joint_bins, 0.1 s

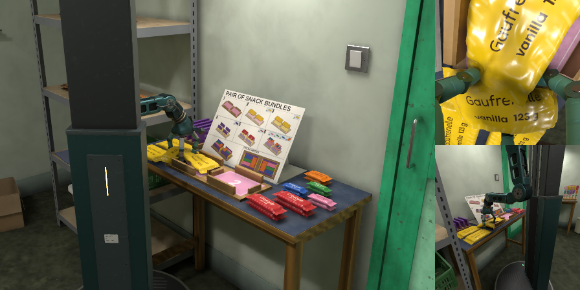R joints 50 -18 109 -4 -50 -168, 251 -204 37, 6 2 -100, -51 86 -1, 76, tips 0 -49 152, 37 21 153, -41 24 153. Torso joints 777. Base. Camera -1532 -385 730, 94 2 -34, 2 -100 1

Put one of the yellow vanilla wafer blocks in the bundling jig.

127 128 128 127 128 130 125 128 128 128 128 128 128 128 128 128 128 128 128 128
